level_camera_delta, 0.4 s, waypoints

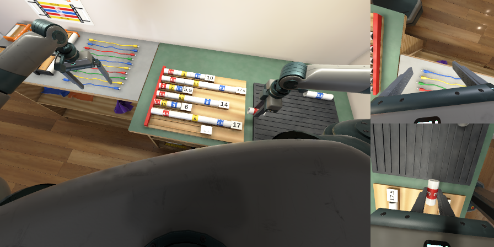R 357 640 327, 0 100 0, -20 1 -98, 32. L -446 586 455, 0 100 0, -98 0 -21, 128. Base. Head -12 68. Camera 1533, 0 93 38, 100 0 0

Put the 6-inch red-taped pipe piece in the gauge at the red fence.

R335500492500500500490 L500500500500500500500 B500500500 E501500
